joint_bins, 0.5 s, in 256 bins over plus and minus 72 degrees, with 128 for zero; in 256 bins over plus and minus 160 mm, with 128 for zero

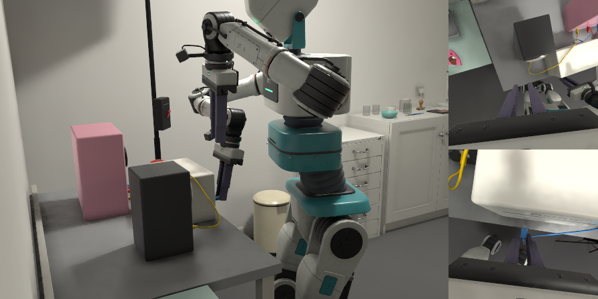R joints 75 21 -101 129 -123 87 -89, 304 -31 45, 20 6 -98, 32 -95 0, 16. L joints 101 70 -68 121 115 -107 68, 339 278 311, 3 -14 -99, 19 -97 14, 26. Torso joints 379. Base. Camera 444 1314 520, -11 -97 -23, -99 12 -3

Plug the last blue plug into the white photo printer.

129 127 129 123 130 126 124 0 128 128 128 128 128 128 128 51 128 128 128 128
